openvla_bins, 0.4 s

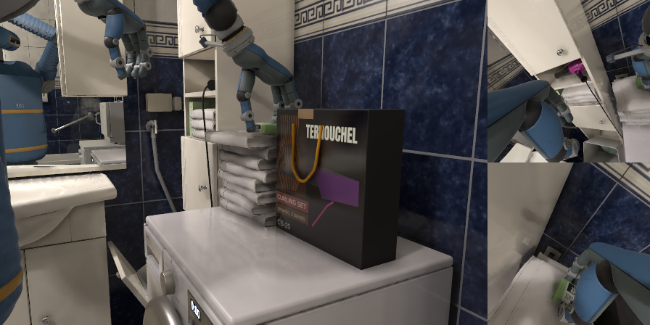R 58 -111 1054, 0 99 15, 89 -7 44, 53, tips 27 34 198, 37 113 199, 7 112 200, -22 116 194. L -327 -268 1077, 8 97 23, -46 24 -86, 46, tips 27 -38 198, 37 -110 199, 7 -111 199, -22 -112 194. Camera 1161, 0 -99 -15

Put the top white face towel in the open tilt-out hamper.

128 128 128 128 128 128 64 128 128 128 128 128 128 128 128 128 128 128 128 144 151 126 151 178 113 81 128 128 128 128 128 128 128 128 128 128 128 128
